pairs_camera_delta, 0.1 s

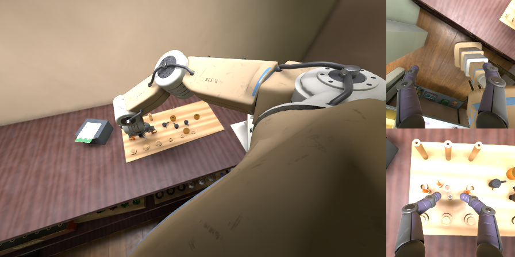R -250 20 741, -18 17 97, 93 -29 22, 38, tips 0 -28 146, 0 27 147. L -461 176 103, 0 60 80, 67 -60 44, 126, tips 0 75 146, 0 -74 147. Base. Head -48 53. Camera 1469, 0 -60 -80

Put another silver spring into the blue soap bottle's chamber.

R: position x=-1 y=+3 z=+3 grip=-8 thumb thumb_x=+0 thumb_y=+9 thumb_z=+1 index index_x=+0 index_y=-5 index_z=+0 | L: position x=+0 y=+0 z=+0
